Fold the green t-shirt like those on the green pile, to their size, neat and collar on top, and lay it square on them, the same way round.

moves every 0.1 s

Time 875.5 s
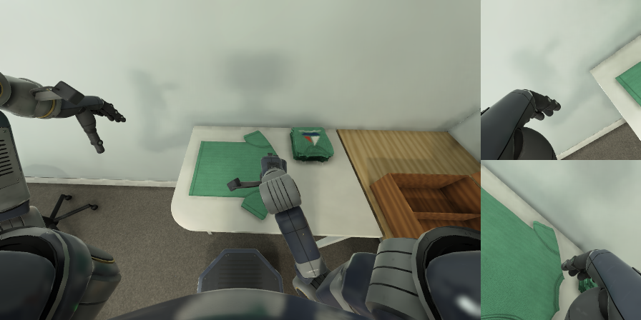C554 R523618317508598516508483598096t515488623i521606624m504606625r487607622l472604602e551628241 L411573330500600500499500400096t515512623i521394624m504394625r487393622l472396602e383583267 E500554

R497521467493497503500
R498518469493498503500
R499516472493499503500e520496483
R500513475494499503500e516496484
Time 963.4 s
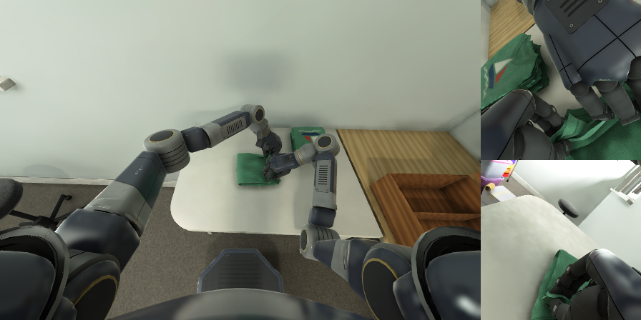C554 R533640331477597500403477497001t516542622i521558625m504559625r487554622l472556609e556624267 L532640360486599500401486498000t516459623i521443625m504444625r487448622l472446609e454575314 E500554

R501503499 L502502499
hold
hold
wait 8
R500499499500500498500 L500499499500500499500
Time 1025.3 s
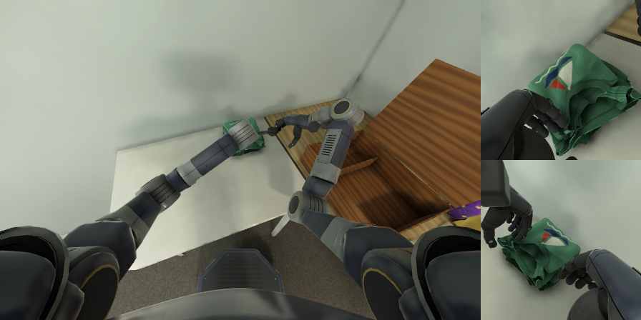C555 R544614361476597498439486578069t514505624i521589626m504589625r488590622l472591608e549613287 L501627361499600504518504402040t515481624i521426625m504426625r488425622l472423610e441604298 E500554

L502503492
L502503492e499501499
L502501492e499500500
L502499492
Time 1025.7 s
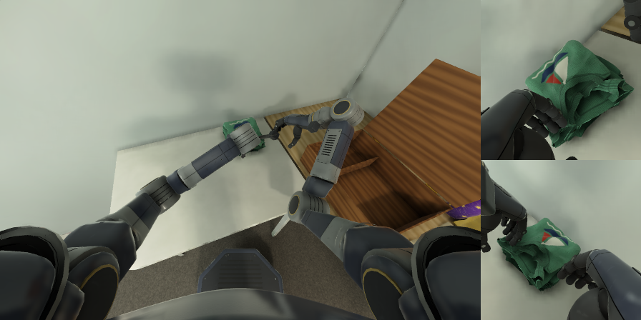C554 R544614361476597498439486578069t514505624i521589626m504589625r488590622l472591608e549613287 L502628357499600504518504402040t515481624i521426625m504426625r488425622l472423610e441605297 E500554

L502498492
L503497491t500501500i500499500m500499500r500499500l500499500
L500496492500501499500
L494494492501503497500
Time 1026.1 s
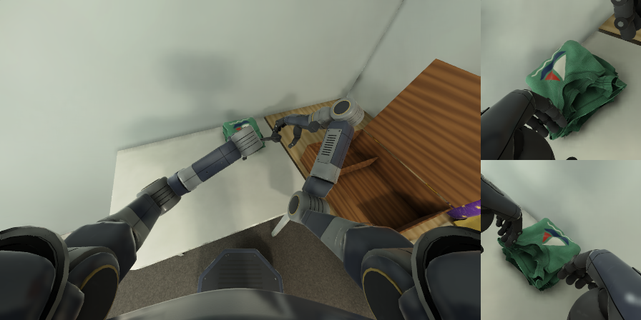C554 R544614361476597498439486578069t514505624i521589626m504589625r488590622l472591608e549613287 L503627354500600504518504402041t515481624i521425625m504425625r488424622l472422610e441606296 E500554

L489491492503504496500t500502500i500499500m500499500r500499500l500499500
L487489491504505495500t500501500
L486489490504506494500t500502500i500498500m500498500r500498500l500498500
L485489489503507494500t500501500i500499500m500499500r500499500l500499500
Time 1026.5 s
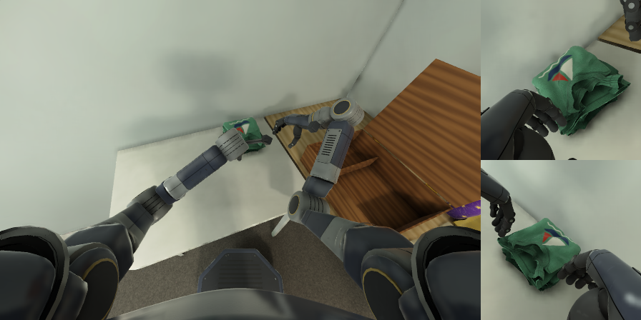C554 R544614361476597498439486578069t514505624i521589626m504589625r488590622l472591608e549613287 L498623351508599509511508401043t515482624i521424625m504424625r487423622l472421610e433610290 E500554

L485488489503507494500t500502500i500498500m500498500r500498500l500498500
L486488490504506494500t500501500i500499500m500499500r500499500l500499500
L487490491503505495500t500502500i500497500m500498500r500498500l501498500e486507482
L489492492503505496500i500498500e488505485
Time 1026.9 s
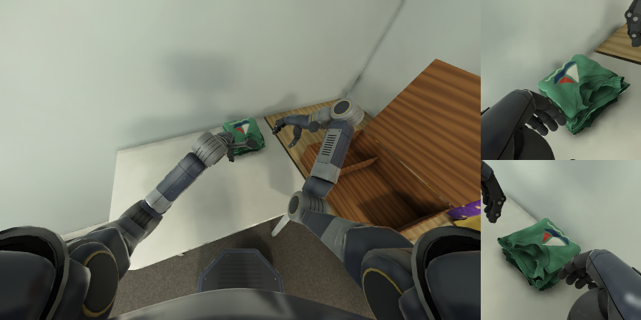C554 R544614361476597498439486578069t514505624i521589626m504589625r488590622l472591608e550613288 L492618347518598513502512401047t515484624i521422625m504422625r487422621l472419610e427615281 E500554

L493494495502503497500
Lr500499500
L500499499
L500500499500500500500
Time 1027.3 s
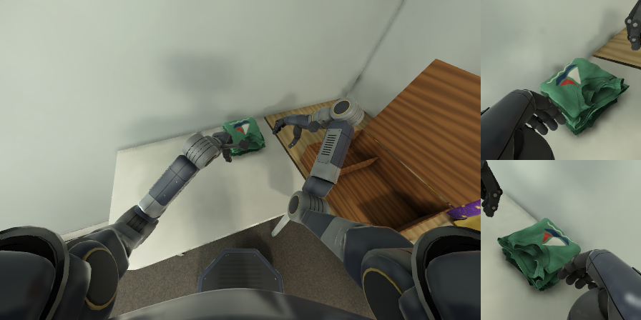C554 R544614361476597498439486578069t514505624i521589626m504589625r488590622l472591608e550613288 L491616346521597514500514401049t515485624i521421625m504421625r487420621l473418610e425616278 E500554

hold
hold
R499502499501502500500
R498506500503504499500
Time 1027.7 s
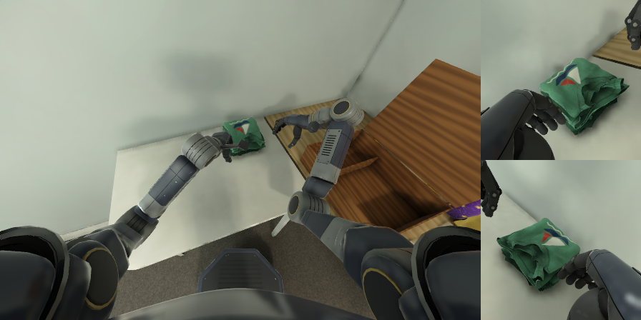C554 R544614361476597499440486579069t514505624i521589626m504589625r488590622l472591608e549613287 L490616346521597514500514401049t515485624i521421625m504421625r487420621l473418610e425616278 E500554

R496509501504506498500
R495511501505507497500
R495513501506508496500
R495514502506509496500
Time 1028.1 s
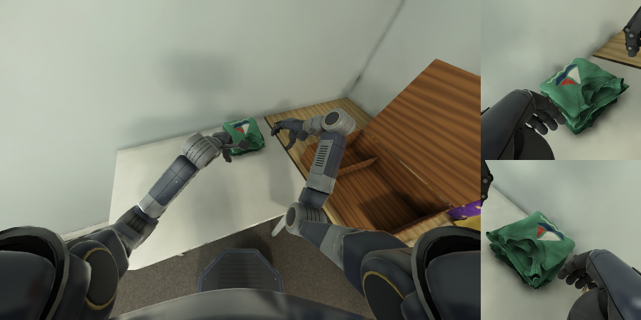C554 R542619363481598509448482584069t514505624i521589626m504589625r488590622l472591608e547618279 L490616346521597514500514401049t515485624i521421625m504421625r487420621l473418610e425616278 E500554

R495514502506509496500
R495513501506508496500
R495512501506507497500
R496510501505506497500
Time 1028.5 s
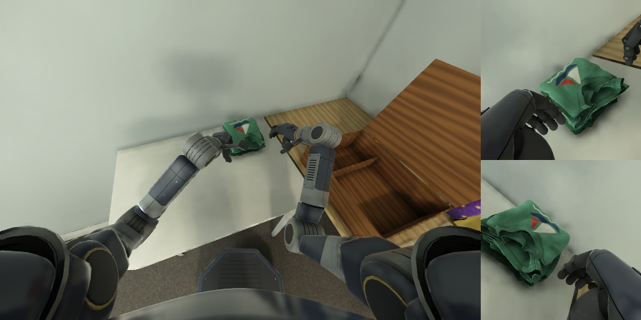C554 R541625364487598518457478588069t514505624i521589626m504589625r488590622l472591608e545622270 L490616346521597514500514401049t515485624i521421625m504421625r487420621l473418610e425616278 E500554

R498509500503504498500
R499510500
R500511500
R500511499
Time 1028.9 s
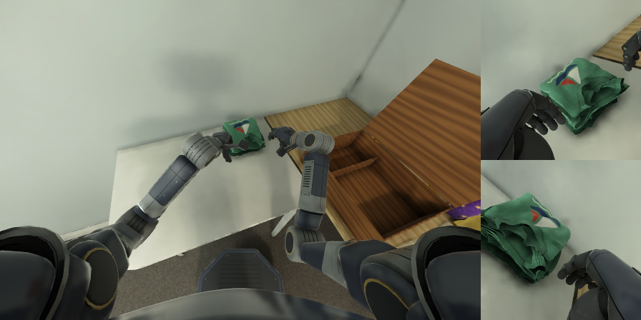C554 R540630365491597522461476589069t514505624i521589626m504589625r488590622l472591608e546624266 L491616346521597514500514401049t515485624i521421625m504421625r487420621l473418610e425616278 E500554

R497508498
R493503497
R491501495
R490500495
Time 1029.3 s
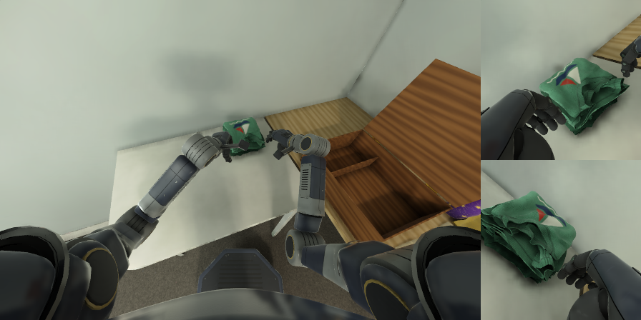C554 R537633364490597522461476589069t514505624i521589626m504589625r488590622l472591608e545625263 L490616346521597514500514401049t515485624i521421625m504421625r487420621l473418610e425616278 E500554

R490499496
R491498496
R491499496
R490499496
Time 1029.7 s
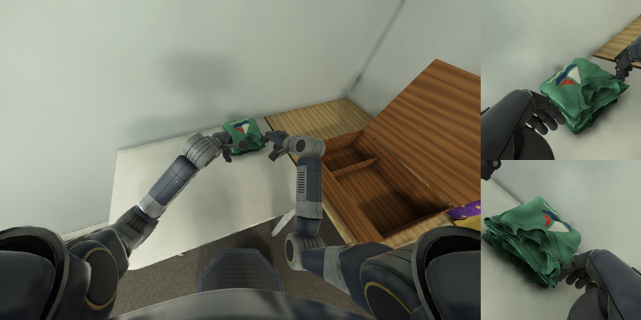C554 R533632363491597522460476589069t514505624i521589626m504589625r488590622l472591608e545625262 L490616346521597514500514401049t515485624i521421625m504421625r487420621l473418610e425616278 E500554

R491500495
R491500495
R490500496
R490500496
